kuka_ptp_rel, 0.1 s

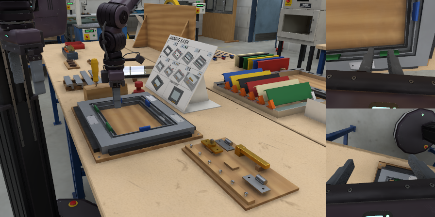R joints 133 58 -128 130 -76 16 81, 372 -244 269, 0 0 -100, -96 26 0, 110. L joints 98 23 -120 115 -62 -4 44, 363 74 114, 0 0 -100, 71 -71 0, 26. Torso joints 851. Base. Camera 939 -626 452, -46 81 -37, 87 49 0

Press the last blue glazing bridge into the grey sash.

R: PTP_REL {A1 -0.04, A2 0.05, A3 -0.08, A4 -0.15, A5 0.02, A6 -0.02, A7 -0.20}
L: PTP_REL {A1 -0.03, A2 -0.14, A3 0.03, A4 -0.18, A5 -0.03, A6 0.09, A7 -0.02}
SET_base({forward -16.4, left 9.9, turn_left -1.46})
